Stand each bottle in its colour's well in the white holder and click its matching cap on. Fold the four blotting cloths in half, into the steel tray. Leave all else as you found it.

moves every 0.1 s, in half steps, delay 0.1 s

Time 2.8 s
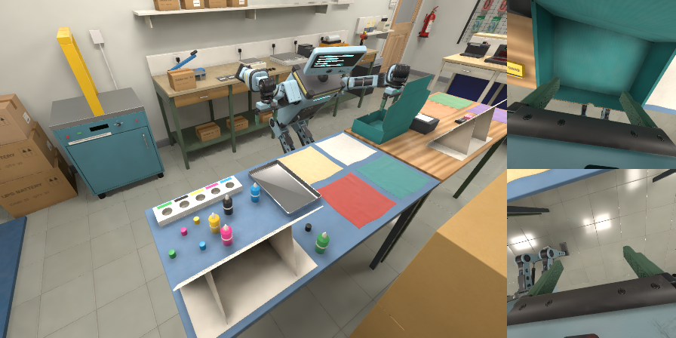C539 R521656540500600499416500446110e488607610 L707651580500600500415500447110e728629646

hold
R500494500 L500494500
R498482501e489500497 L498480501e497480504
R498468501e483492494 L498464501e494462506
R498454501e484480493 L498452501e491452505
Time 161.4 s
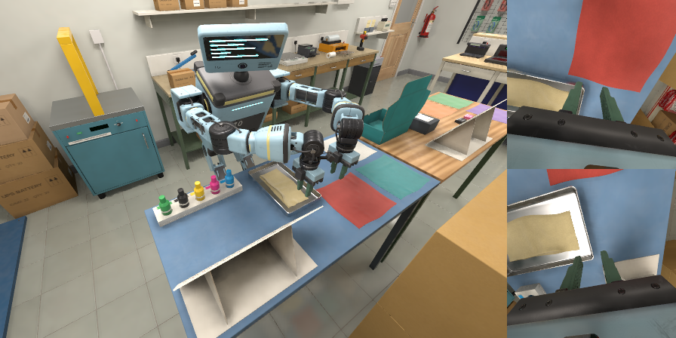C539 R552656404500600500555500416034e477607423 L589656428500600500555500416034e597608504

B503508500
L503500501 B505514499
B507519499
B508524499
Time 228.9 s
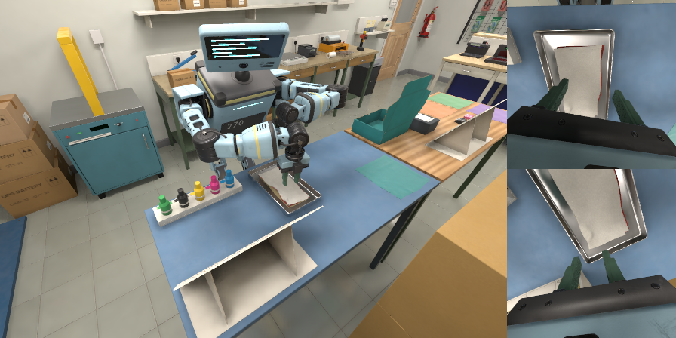C539 R540656416500600500596500529039e464611417 L538656460500600500596500529088e598602506

R474500478500534500500 L576500492500534500500
R475500480500534500500 L577502490500534500500
R474500478500534500500 L577504490500534500500
R472500479500534500500 L577504490499534498500
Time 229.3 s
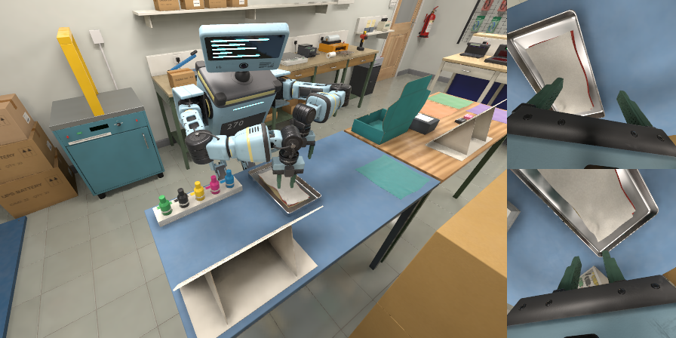C539 R535656411500600500600500503039e458612414 L555657458499600500600501503099e605604515

R471500480501534502500 L576502488499536498500
R471500481501534502500 L575502486500536500500
R474500482500534500500 L575504486500534500500
R473500481500534500500 L575504486500534500500e511500519
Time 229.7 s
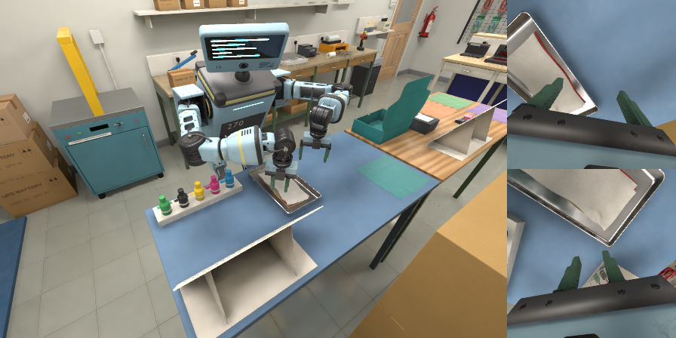C539 R528656406500600500597500478039e452612413 L571657456499600500597501477099e610606522

R473500481500534500500e474496494 L574504484499534498500e507498517
R471500481500534500500 L573504483499534498500e505504509
R472500483498534501500 L572504481500534500500e502506504
R471504481501534502500 L574508482500534500500e501504502
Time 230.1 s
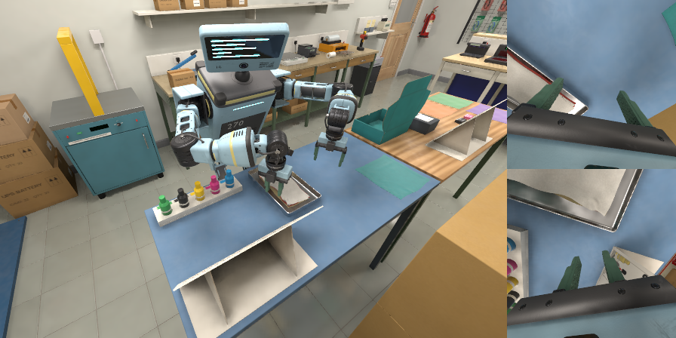C539 R522656402500600500588500453039e446612411 L587658452500600501588501453099e611607525

R473498481500534500500 L575504479497536499500
R471502481500534500500 L573508480499536498500
R472500483500534500500 L572508478499534498500
R471498481500534500500 L572508476499534498500
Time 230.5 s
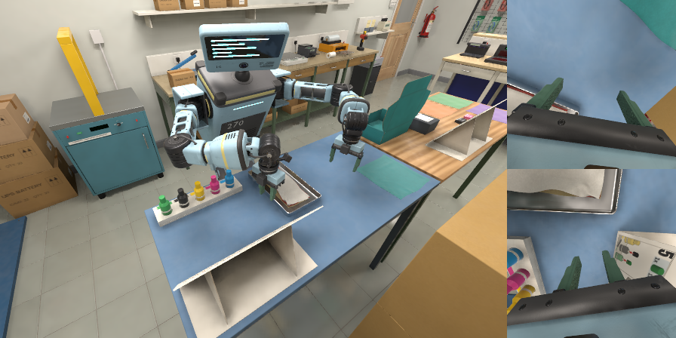C539 R516656398500600500573500432039e441613410 L603660447500600500573501431099e611608524

R474500482501534502500 L569508476500534500500
R479500487501526502500 L556506481500526500500
R486500492500518500500 L538504486499518498500
R493500495 L518500492499510498500
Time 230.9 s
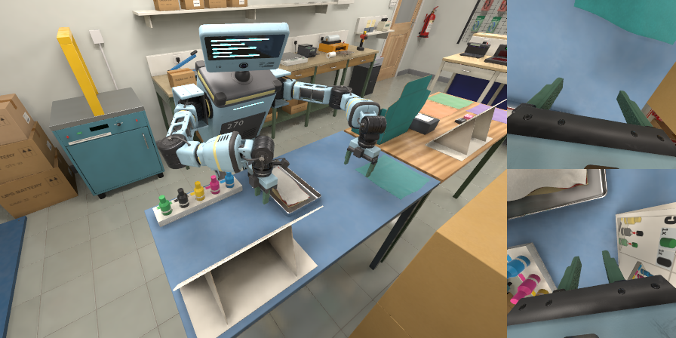C539 R511656395500600501556501417039e436613410 L617661443499600500556501417099e609609520

R497500499
L500500500
hold
B500501500
B501504500
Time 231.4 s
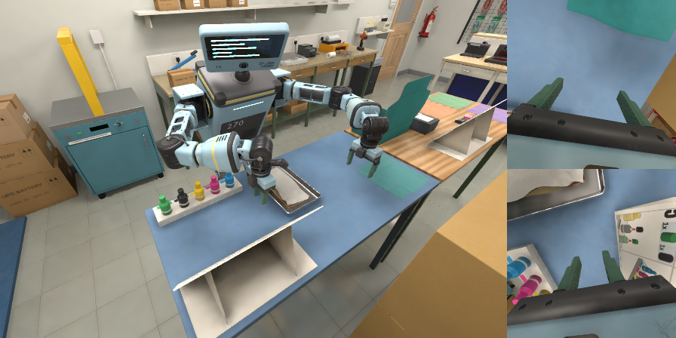C539 R511656394500600500555500416039e435613410 L618661442500600500554500416099e608609519

B503509500
B505516500
B507522500
B509527500
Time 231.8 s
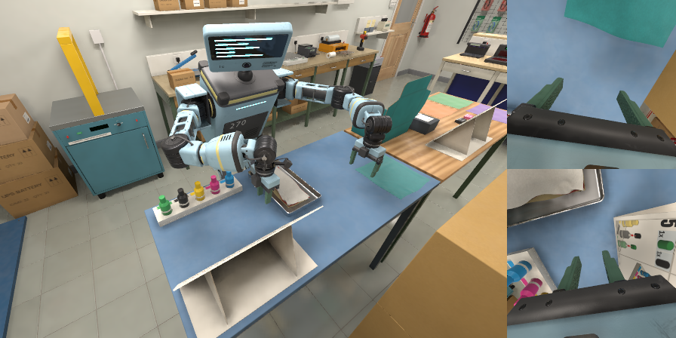C539 R515656396500600500555500416039e439613411 L623661443500600500554500416099e612609520

B510531500
B510533499
B511534499
B511534500
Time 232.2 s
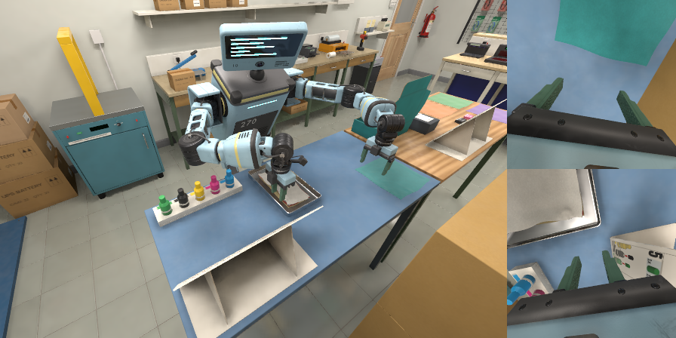C539 R529656399500600500555500416039e452613415 L637661447500600500554500416099e625609523

B510532500
L500500500 B509529500
B508525499
B506519500
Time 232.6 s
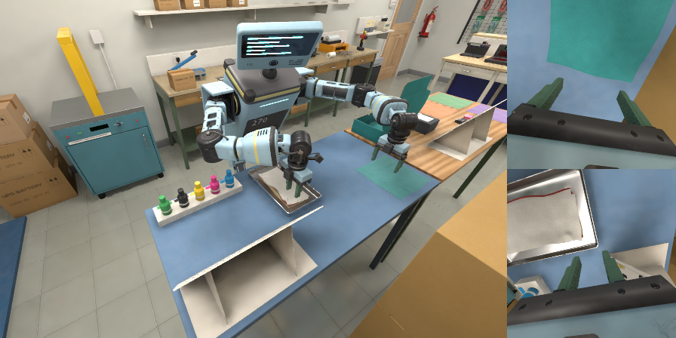C539 R543656403500600500555500416039e466613418 L651661451500600500554500416099e639609527

B504513500
B502507500
hold
hold
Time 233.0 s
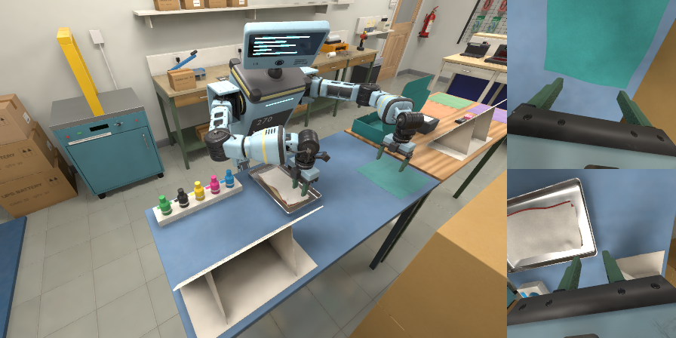C539 R548656405500600500554500416039e472613420 L656661452500600500554500416099e646609528

hold
hold
hold
L498512501
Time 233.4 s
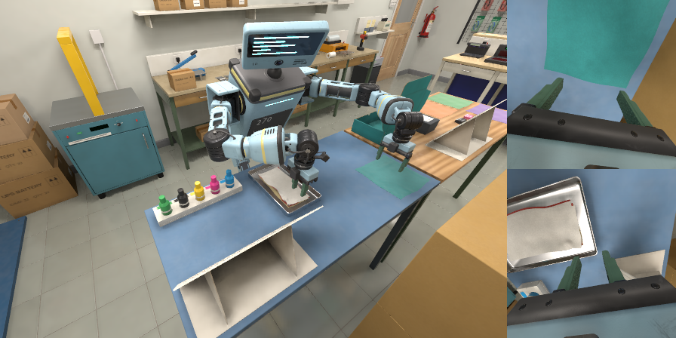C539 R548656404500600500554500416039e472613420 L655661452500600500554500416099e645609528

L496528502
L497542504
L499550503
L499556503
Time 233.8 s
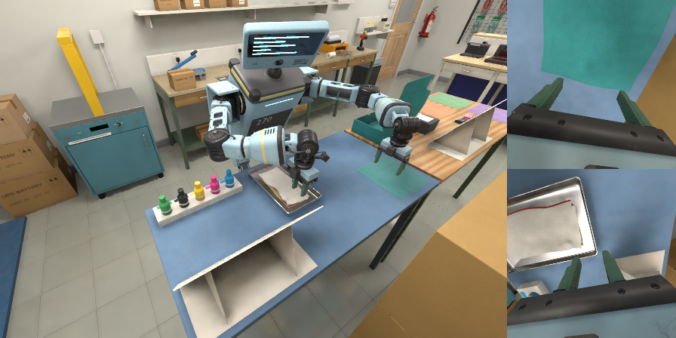C539 R548656405500600500554500416039e472613420 L655668452500600500554500416099e646611529

L498556501
L500556500
L500552500
L500542500
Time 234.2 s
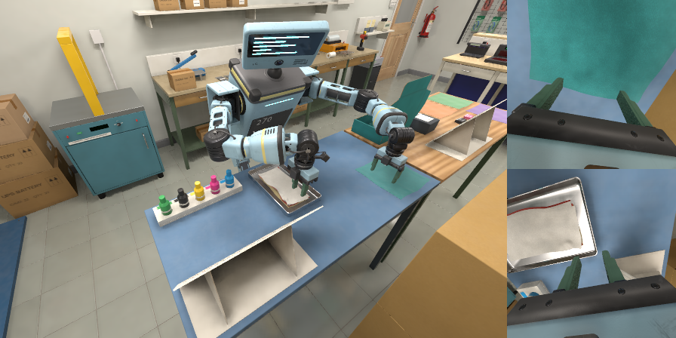C539 R548656405500600500554500416039e472613420 L655680453500600500554500416099e646617529

L500528500
L500514500
hold
hold
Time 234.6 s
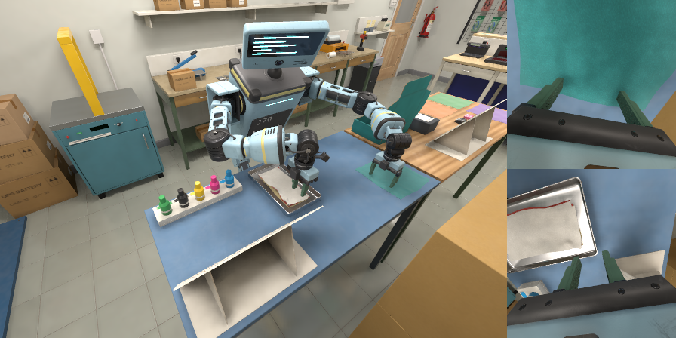C539 R548656405500600500554500416039e472613420 L655685453500600500554500416099e645621529

hold
L500502500
L500504500
L500506500
L500506500
L500506500
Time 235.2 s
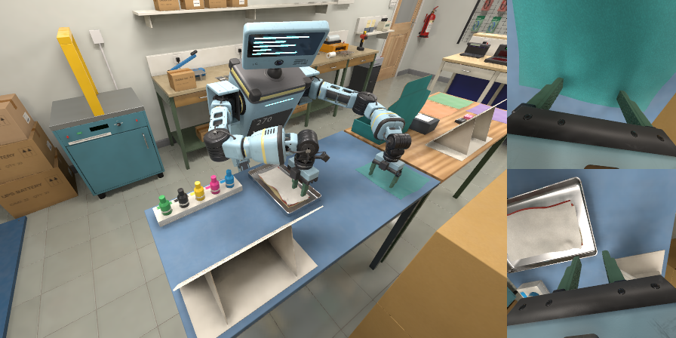C539 R548656405500600500554500416039e472613420 L655686453500600500554500416099e645621529

L500504500
L500504500
L500506500
L500506500
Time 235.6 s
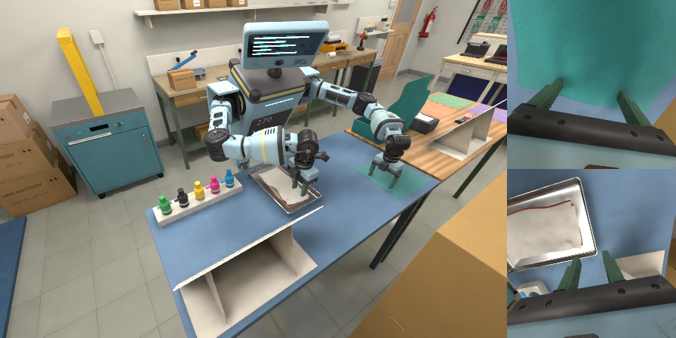C539 R548656405500600500554500416039e472613420 L655687453500600500554500416099e645621529

L500508500
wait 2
L497508499
L494506497
L485506494
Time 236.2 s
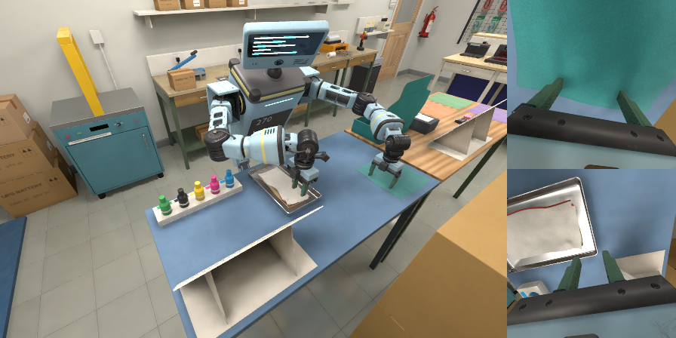C539 R548656405500600500554500416039e472613420 L655687453500600500554500416099e645622528

L477506492
L469506490
L464506488
L461506487
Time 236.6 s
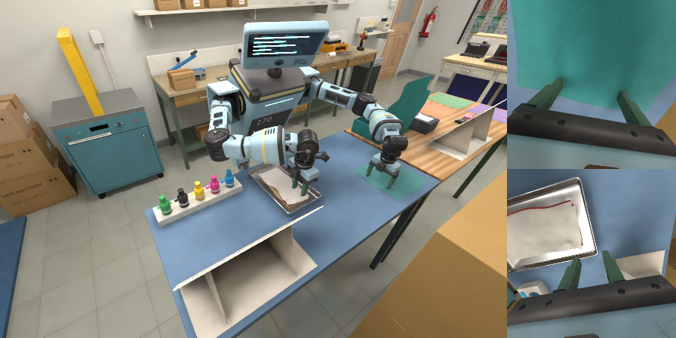C539 R548656405500600500554500416039e472613420 L650687451500600500554500416099e644622527

L460506486
L460506486
L460506486
L463506486
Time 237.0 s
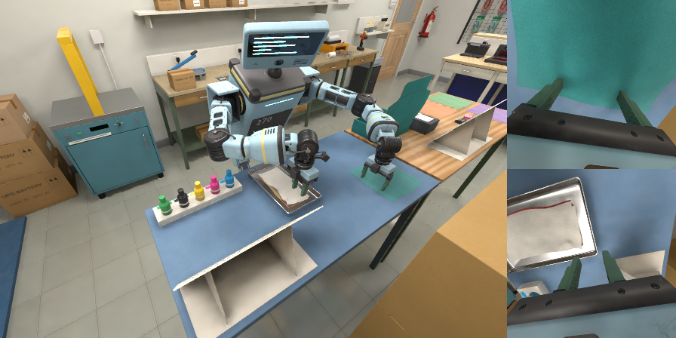C539 R548656405500600500554500416039e472613420 L643687449500600500554500416099e643622525

L466506489
L476506493
L486506496
hold
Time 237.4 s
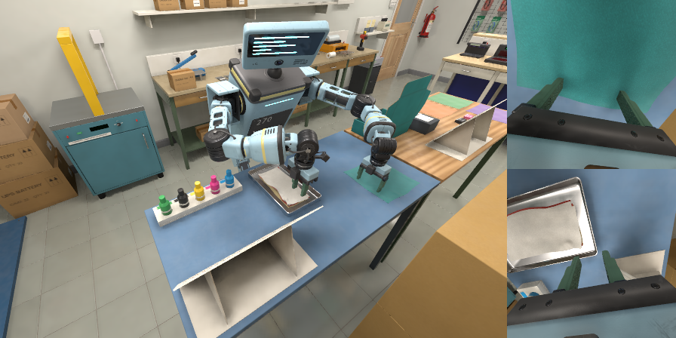C539 R548656405500600500554500416039e472613420 L638687447500600500554500416099e641622523

hold
L491506496
L484506495
L476506493
L469506490
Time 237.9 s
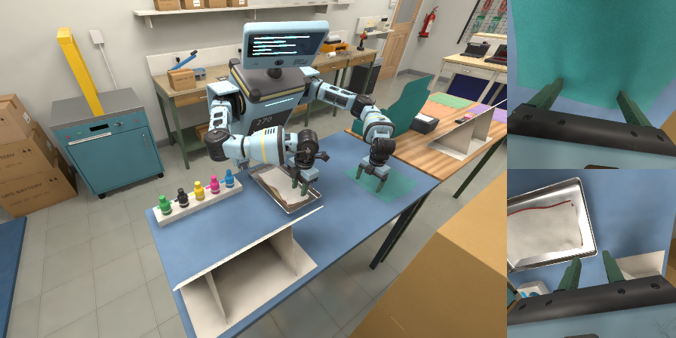C539 R548656405500600500554500416039e472613420 L636687446500600500554500416099e641622523

L463506486
L457506485
L455506484
L456506486
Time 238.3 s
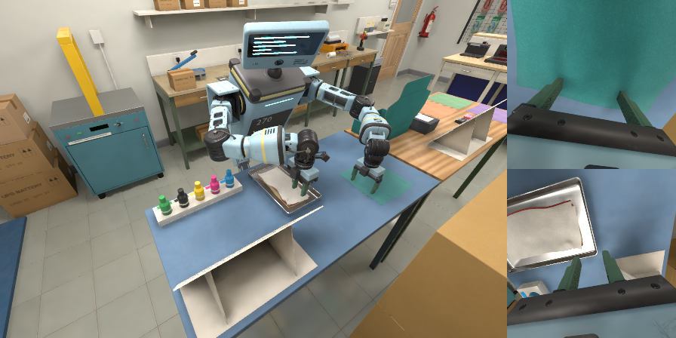C539 R548656405500600500554500416039e472613420 L629687444500600500554500416099e639622520

L455506484
L453506485
L453506485
L455506484
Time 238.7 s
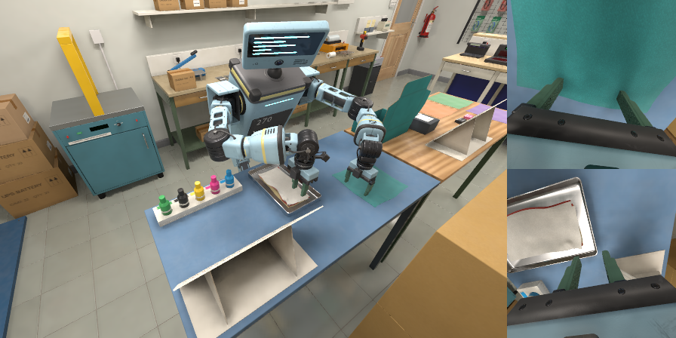C539 R548656405500600500554500416039e472613420 L620687441500600500554500416099e636623516

L455506484
L453506485
L453506485
L456506486
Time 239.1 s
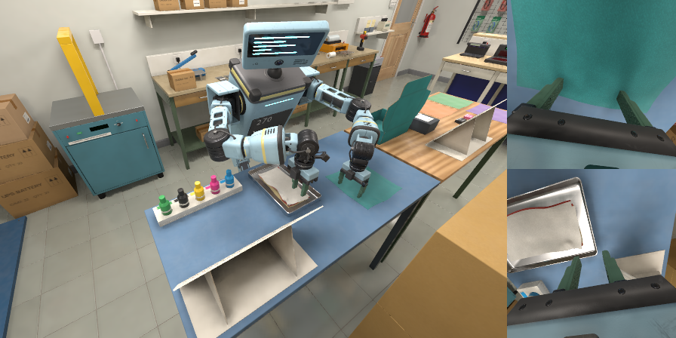C539 R548656405500600500554500416039e472613420 L612687438500600500554500416099e632623512

L455506484
L455506484
L453506485
L454506487
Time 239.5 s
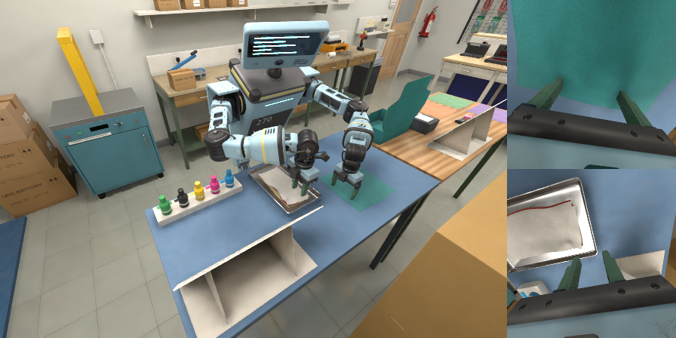C539 R548656405500600500554500416039e472613420 L603687435500600500554500416099e627623508

L457506487
L461506487
L469506490
L475506491
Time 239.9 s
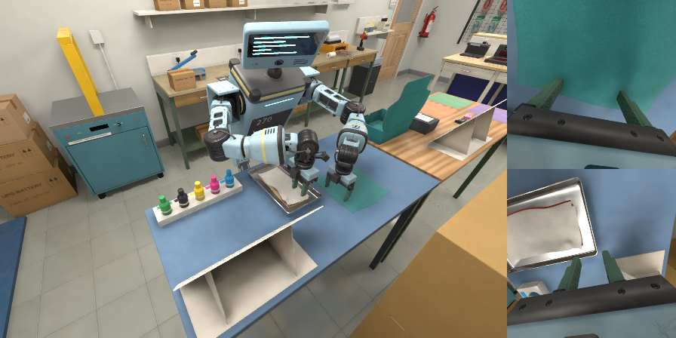C539 R548656405500600500554500416039e472613420 L595687432500600500554500416099e623623504

L484506495
hold
hold
L495488498
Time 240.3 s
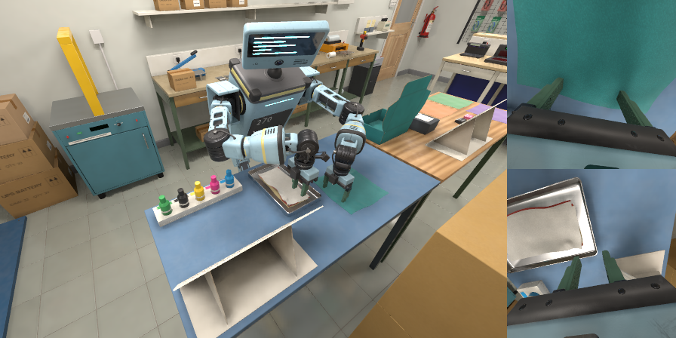C539 R548656405500600500554500416039e472613420 L593687432500600500554500416099e621624503

R503500501 L495468498
R506500503500502500500 L500444500
R514500508 L507430505
R528500517 L519424514
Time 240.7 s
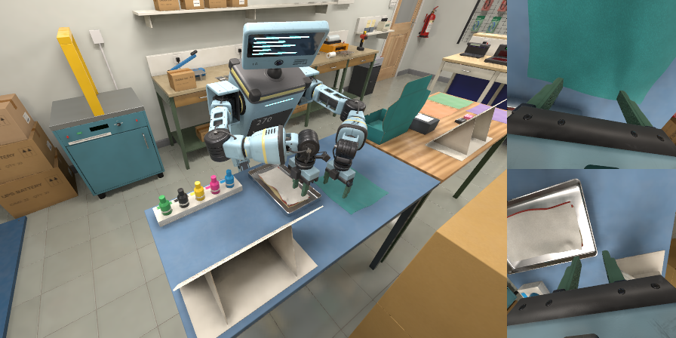C539 R549656405500600500554500416039e473613420 L593679432500600500554500416099e621620503

R541500525 L531428524
R550500529 L542438530
R556500531 L547452531
R557500533 L550466532500500500500
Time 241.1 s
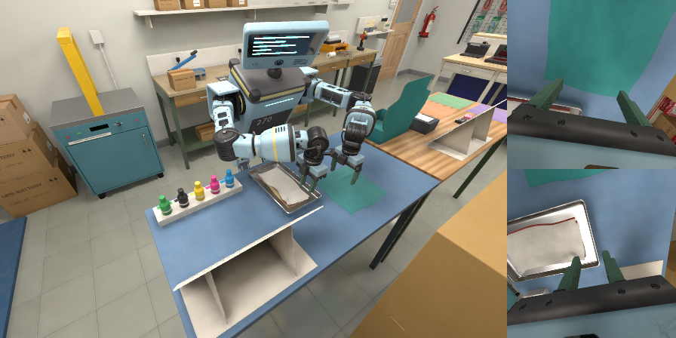C539 R558656411500600500554501416039e480613421 L600664437500600500554500416099e628613508

R557500533 L550476532
R558500534e552492515 L552482533
R562500537 L554484536
R564500538 L559488541
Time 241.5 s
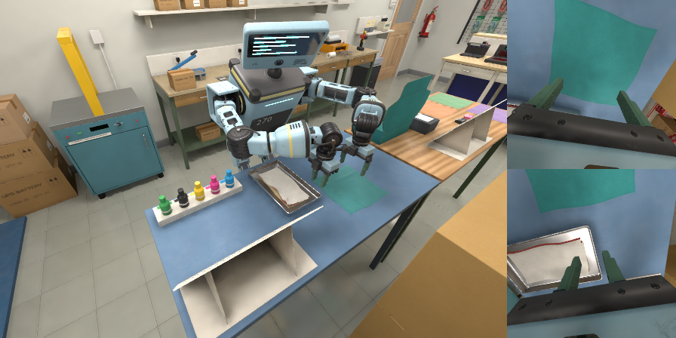C539 R571656418500600500554501416039e492613424 L611659444500600499554499416099e636610516

R568500540 L563490540
R570500544 L567492543
R570500544 L565492544
R558500534 L554496536
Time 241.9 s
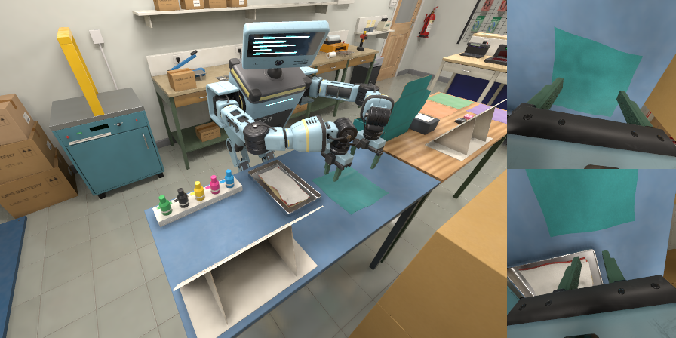C539 R585656427500600501554501416039e507612430 L625657453500600499554500416099e644609526

R540500523 L539498524
R520500512499500498500 L520500512
hold
hold
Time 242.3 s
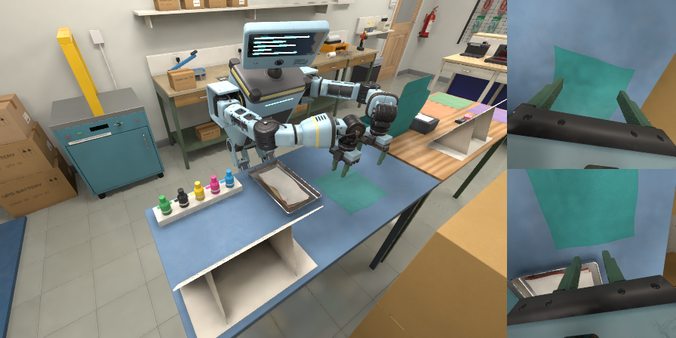C539 R593656432500600500554500416039e516612435 L633656458500600499554500416099e648609533

hold
hold
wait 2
R497502499
hold
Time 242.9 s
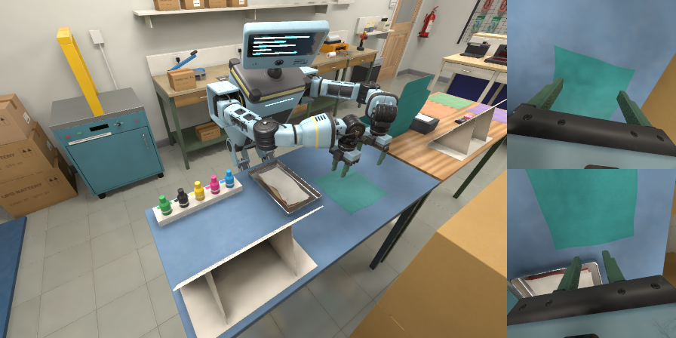C539 R593656432500600500554500416039e516612435 L632656457500600500554500416099e648609533

hold
hold
R504514498500500500497 L504516498500500500493
R506532499500502500500e504508503 L509534495500502500500
R507550501500504500500 L512552493500504500493
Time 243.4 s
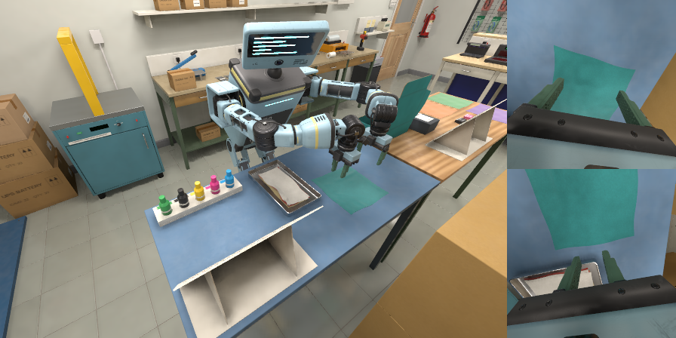C539 R593657431500600500554500416036e515612435 L633657457500600499554500416091e648610533

R508558498498504501500 L513560491500504500500
R506564499 L511566494500504500493
R503566501500502500500 L505566497
R502566499 L502566499500502500493
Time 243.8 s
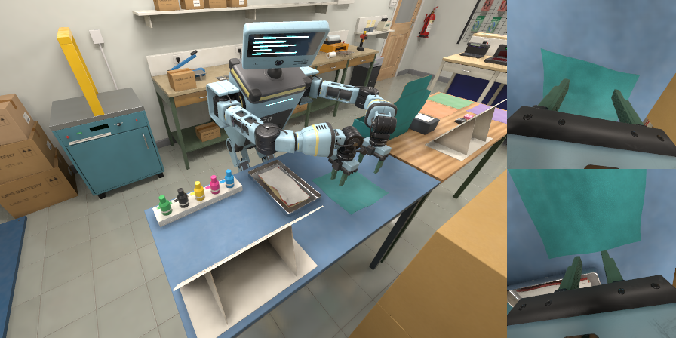C539 R594669431500600500552500414036e517618436 L635670456500600500551500414078e648616532

R500564500 L499564498
R500552500 L500552500500500500493e497518499
R500536500 L500536500e498506496
R500518500 L500516500500500500493e499504498
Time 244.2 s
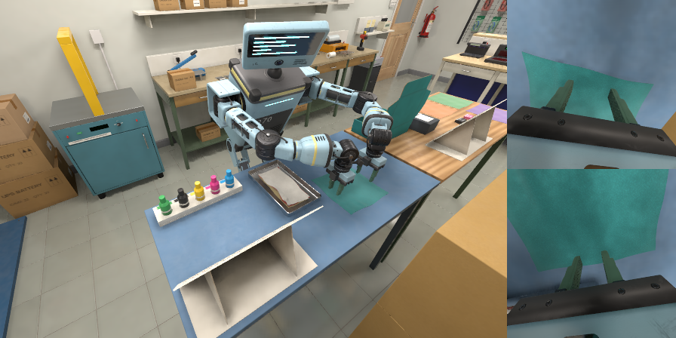C539 R594683431500600500551500414036e517625437 L635683456500600500551500414064e647621532

hold
L500500500500500500493
hold
L500500500500500500493
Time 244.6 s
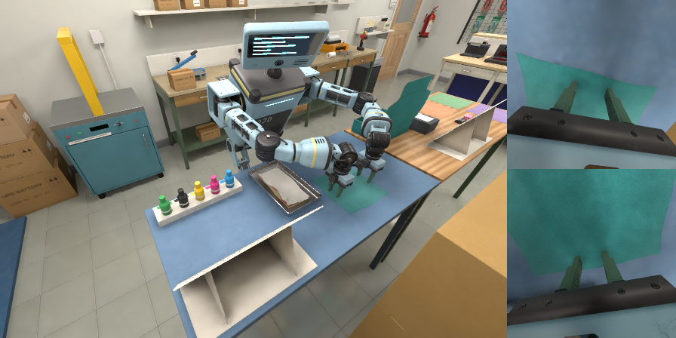C539 R594685431500600500551500414036e517626438 L635685456500600500551500414050e647622531

hold
R500502500 L500502500500500500494
R500504500 L500506500
R500508500 L500508500
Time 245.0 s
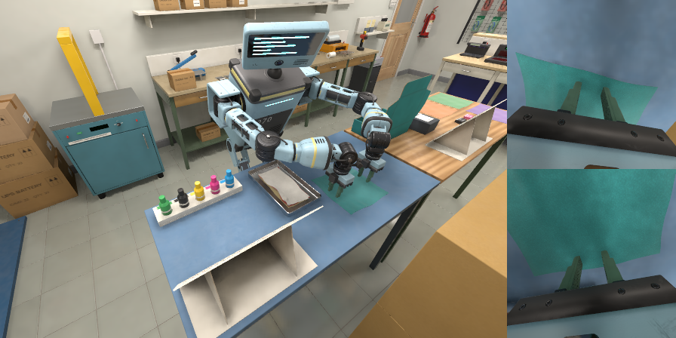C539 R594685431500600500551500414036e517626438 L635685455500600500551500414037e647622531

R500508500 L500508500
R500506500 L500508500
R500506500 L500508500
R500506500 L500506500
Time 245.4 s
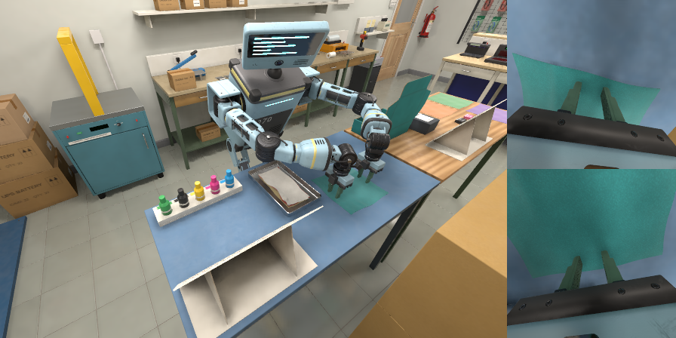C539 R594687431500600500551500414036e517627438 L635687456500600500551500414037e647623531

R500506500 L500508500
R500508500
hold
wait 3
R500508500501500502497 L500508500500500500497
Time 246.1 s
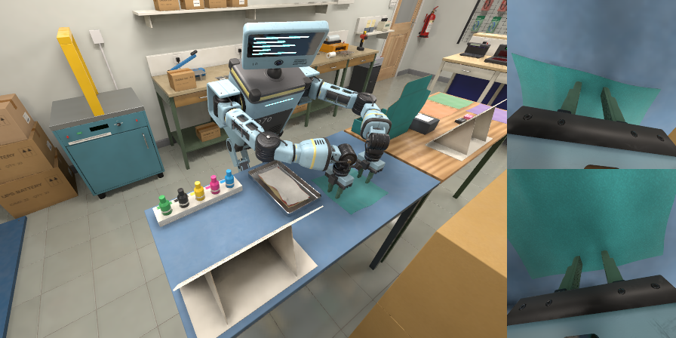C539 R594687431500600500551499414036e517627438 L635687456500600500551500414037e646623531

R500506500
L502508499500500500497
R500506500500500500497
L502506499500500500497
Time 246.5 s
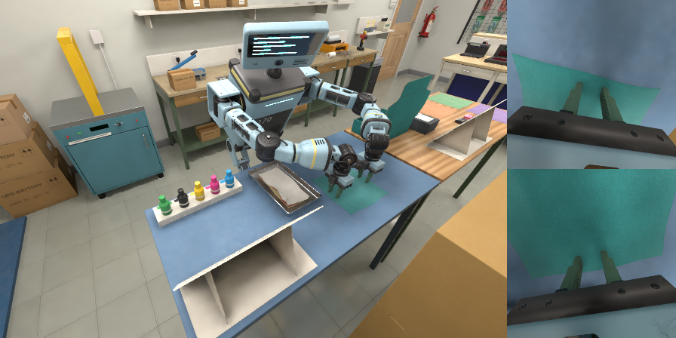C539 R595687431500600499551499414032e517627438 L635687456500600500551500414033e646623531

R498508501501500502497
L502506499500500500497
R500506500501500502497 L501508502
L501508502500498500497
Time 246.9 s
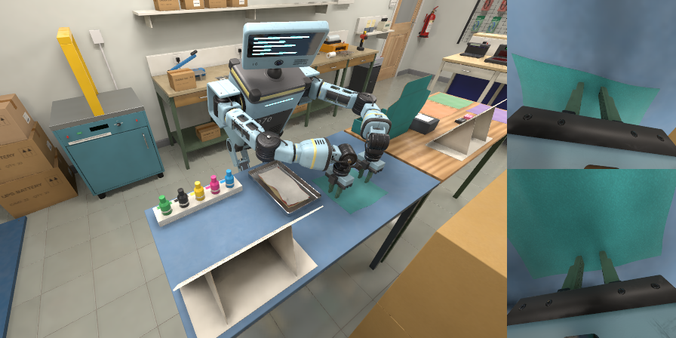C539 R595687431500600499551499414027e517627438 L635687455500600500550500414028e646623531

R500508500502500499497
L502508499500500500497
R498508501501500502497
L502506499500500500497
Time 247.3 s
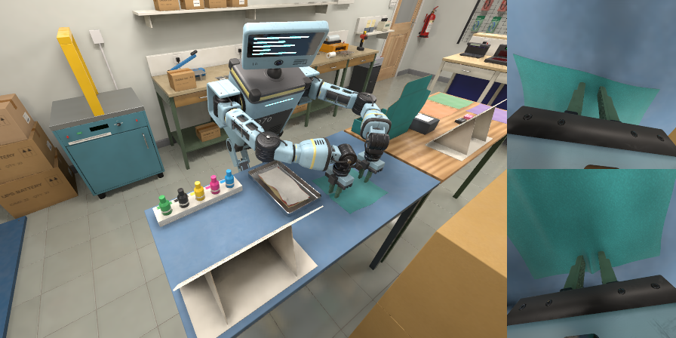C539 R595687431501600500551499414023e517627438 L635687456500600500551500414024e646623531

R498506501501500502497
L502508499500500500497
R498508501500500500497
L502508499500500500497
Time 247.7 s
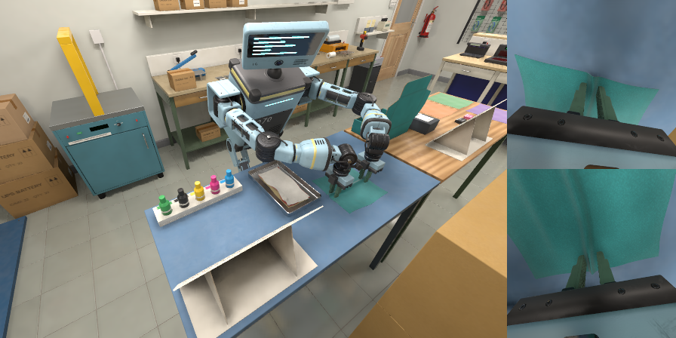C539 R595687431500600499551499414018e517627438 L635687456500600500551500414020e646623531

R500508500501500502497
L502508499500500500497
R500508500501500502497
L502508499500500500497
